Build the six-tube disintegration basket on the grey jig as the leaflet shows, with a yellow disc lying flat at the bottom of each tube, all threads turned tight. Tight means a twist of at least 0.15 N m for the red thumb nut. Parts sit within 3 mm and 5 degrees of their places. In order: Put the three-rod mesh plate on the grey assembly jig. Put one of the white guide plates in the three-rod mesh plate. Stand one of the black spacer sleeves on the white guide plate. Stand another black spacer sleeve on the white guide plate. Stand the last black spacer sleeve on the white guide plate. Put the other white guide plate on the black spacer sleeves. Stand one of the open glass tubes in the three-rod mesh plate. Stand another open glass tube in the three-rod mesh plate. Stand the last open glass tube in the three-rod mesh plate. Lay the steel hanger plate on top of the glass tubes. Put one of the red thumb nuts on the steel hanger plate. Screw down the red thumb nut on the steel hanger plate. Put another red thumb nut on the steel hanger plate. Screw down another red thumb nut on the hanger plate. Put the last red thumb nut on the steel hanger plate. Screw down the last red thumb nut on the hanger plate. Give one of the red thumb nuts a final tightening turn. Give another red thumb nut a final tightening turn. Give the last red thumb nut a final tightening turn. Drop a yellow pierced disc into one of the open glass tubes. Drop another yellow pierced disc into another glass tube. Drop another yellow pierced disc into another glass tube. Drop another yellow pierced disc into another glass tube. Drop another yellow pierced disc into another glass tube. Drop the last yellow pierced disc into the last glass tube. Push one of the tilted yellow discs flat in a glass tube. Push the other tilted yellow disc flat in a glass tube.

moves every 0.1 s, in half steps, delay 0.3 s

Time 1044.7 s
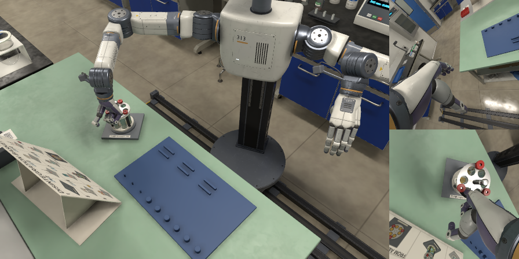C548 R394728462462572441538570560057t515517607i525638604m505541564r490538559l479538554e414667552 L591690407500600500538500593096t515512623i521395624m504393625r487394622l472395602e672677454

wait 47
R500500498496500502500
R500498498494500502500
R500498498494500504500
R500498498494500504500
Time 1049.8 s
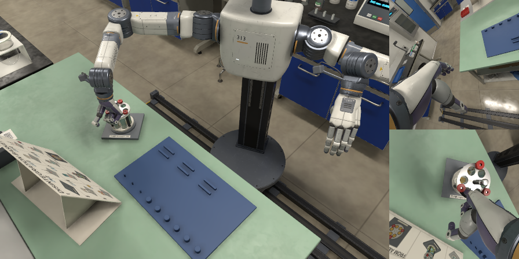C548 R394728462462571441538570560057t515517607i525638604m505541564r490538559l479538554e414667552 L591690407500600500538500593096t515512623i521395624m504393625r487394622l472395602e672677454

R500498500492500504500
R500498500492500502500
R500498500492500502500
R500498500494500502500
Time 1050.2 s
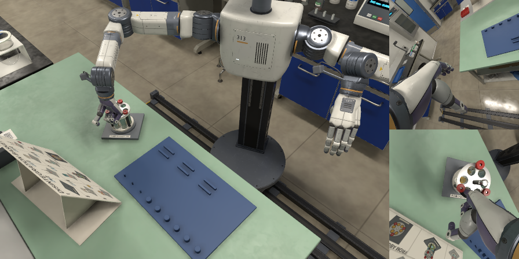C548 R394727462461569439536573558058t515517607i525638603m505541564r490538559l479538554e414667554 L591690407500600500538500593096t515512623i521395624m504393625r487394622l472395602e672677454

hold
hold
hold
hold
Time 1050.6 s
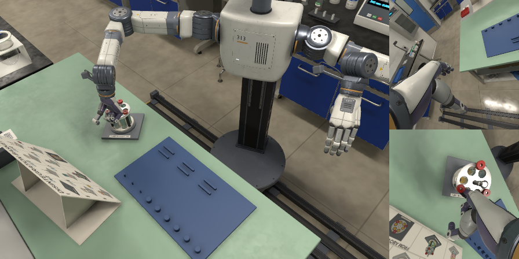C548 R395726462460566436536575555057t515517607i525638604m505541564r490538559l479538554e414668556 L591690407500600500538500593096t515512623i521395624m504393625r487394622l472395602e672677454

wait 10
R500500498
R500496498
hold
R498494498
hold
hold
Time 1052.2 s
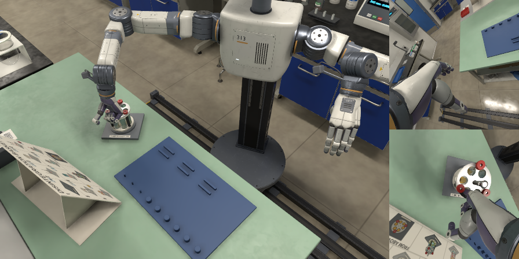C548 R395726462460566436535575555057t515517607i525638604m505541564r490538559l479538554e414668557 L591690407500600500538500593096t515512623i521395624m504393625r487394622l472395602e672677454

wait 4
Ri501502498
hold
Ri501502498
Ri501502498
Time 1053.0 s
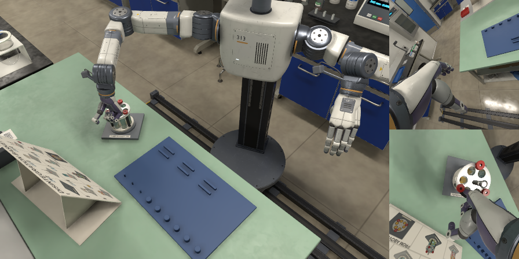C548 R394725462460565436535576555058t515517607i525638603m505541564r490538559l479538554e414668557 L591690407500600500538500593096t515512623i521395624m504393625r487394622l472395602e672677454

Ri500503497
Ri500502498
Ri500502498
hold
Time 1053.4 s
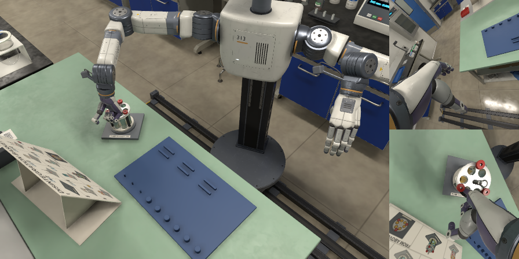C548 R394725462460565436535576555059t515517607i526641600m505541564r490538559l479538554e414667557 L591690407500600500538500593096t515512623i521395624m504393625r487394622l472395602e672677454

Ri500502498
hold
Ri501502498
Ri501502498
hold
Ri500502498
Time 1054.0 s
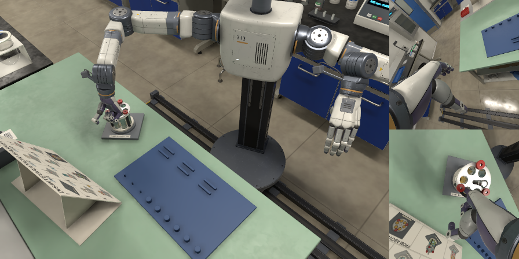C548 R394725462460565436535576555060t515517607i526644597m505541564r490538559l479538554e414667557 L591690407500600500538500593096t515512623i521395624m504393625r487394622l472395602e672677454

hold
Ri500502498
hold
hold
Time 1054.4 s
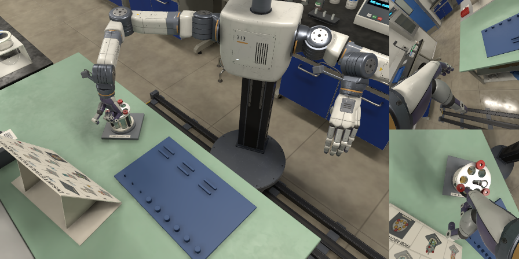C548 R394725462460565436535576555061t515517607i527645595m505541564r490538559l479538554e414668557 L591690407500600500538500593096t515512623i521395624m504393625r487394622l472395602e672677454

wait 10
R500502498502500500500
R500504496504500500500
R500506494504500498500i500502498
R498506496
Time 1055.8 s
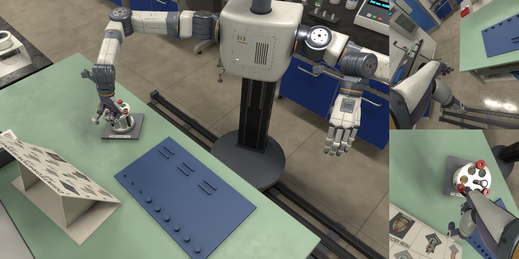C548 R394725462460565436535576555061t515517607i527645595m505541564r490538559l479538554e414667557 L591690407500600500538500593096t515512623i521395624m504393625r487394622l472395602e672677454

Ri499502498
R500504500
R500506500
R500508500i500500499
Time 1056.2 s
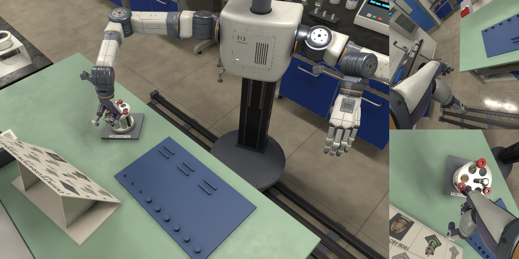C548 R394726461460567437536574557062t515517607i527647593m505541564r490538559l479538554e414667555 L591690407500600500538500593096t515512623i521395624m504393625r487394622l472395602e672677454

R500506500i500499501
R502504500i500497503
R502506500i500497504
R500504500
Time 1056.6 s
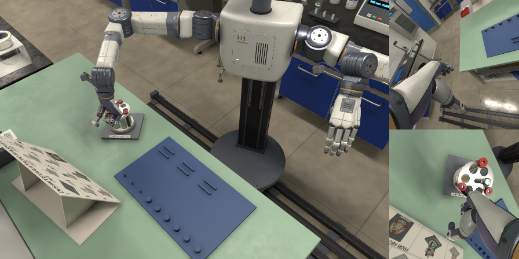C548 R394728461460567437536574557061t515517607i527646594m505541564r490538559l479538554e414668554 L591690407500600500538500593096t515512623i521395624m504393625r487394622l472395602e672677454

hold
hold
hold
Ri500500499
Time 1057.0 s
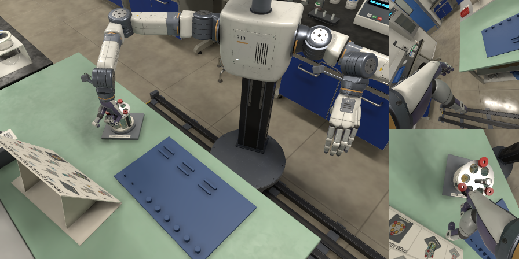C548 R394728461460567437536574556060t515517607i527643597m505541564r490538559l479538554e414668554 L591690407500600500538500593096t515512623i521395624m504393625r487394622l472395602e672677454

hold
hold
Ri500499501
Ri500499502
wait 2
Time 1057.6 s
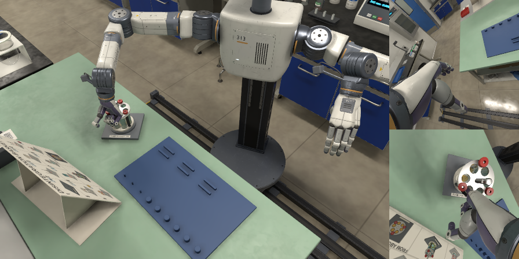C548 R394728461460567437536574556060t515517607i527643597m505541564r490538559l479538554e414668554 L591690407500600500538500593096t515512623i521395624m504393625r487394622l472395602e672677454

Ri500501499
hold
hold
hold
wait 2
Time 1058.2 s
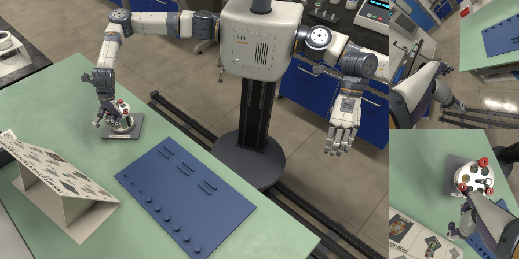C548 R394728461460567437536574556060t515517607i527643597m505541564r490538559l479538554e414668554 L591690407500600500538500593096t515512623i521395624m504393625r487394622l472395602e672677454

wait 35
R500496500
R500490500
R500480500
R500474500
R500466500e502484500
R500460500e500488498
R500452500e500490498
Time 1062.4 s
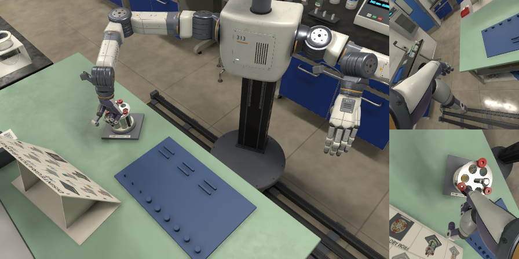C548 R394726461460567437536574556060t515517607i527643597m505541564r490538559l479538554e414667555 L591690407500600500538500593096t515512623i521395624m504393625r487394622l472395602e672677454

R500450502e500492498
R500450502e502486502
R500448500e502486500
R500452498e500492494
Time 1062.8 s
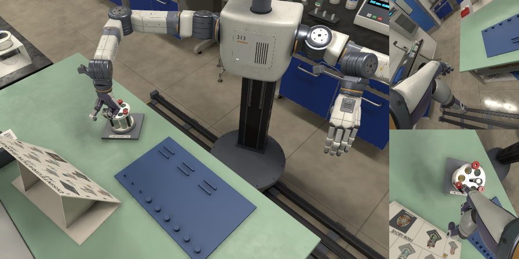C548 R394717461460567437536574557060t515517607i527643597m505541564r490538559l479538554e414665555 L591690407500600500538500593096t515512623i521395624m504393625r487394622l472395602e672677455

R498458498e500492494
R492466502500508500500
R484472509500520500500
R473482517500540500500
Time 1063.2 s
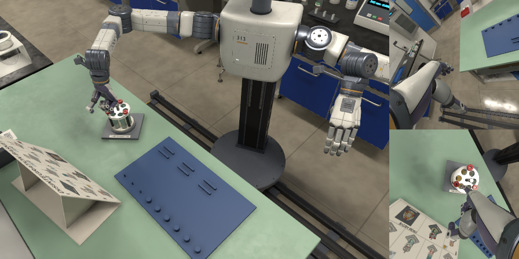C548 R394708461460567437536574556060t515517607i527643597m505541564r490538559l479538554e414663555 L591690407500600500538500593096t515512623i521395624m504393625r487394622l472395602e671678454

R463494523500554500500
R461500529500560500500
R463500531500556500500
R469500535502554500500
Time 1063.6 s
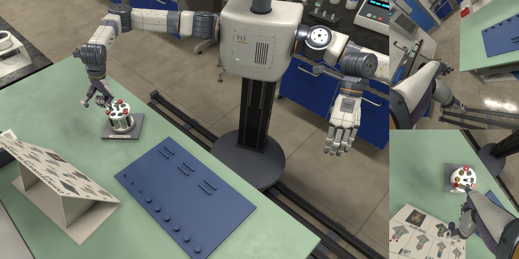C548 R390703464450567445545574549060t515517607i527643597m505541564r490538559l479538554e414662554 L591690407500600500538500593096t515512623i521395624m504393625r487394622l472395602e672677454

R471500537500554500500
R475500541500556502500
R478500545500558502500
R484500547502560500500e502494510
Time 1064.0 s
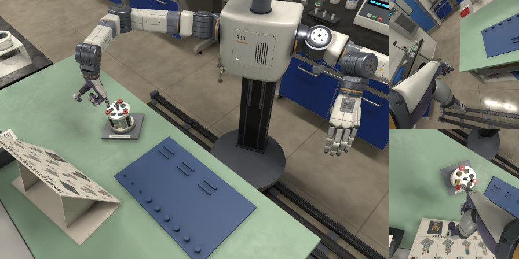C548 R382703472432567471562574526060t515517607i527643597m505541564r490538559l479538554e414662554 L591690407500600500538500593096t515512623i521395624m504393625r487394622l472395602e672677454

R488500548500560500500
R494500550500562500500
R498500554500562500500
R504500554500562500500
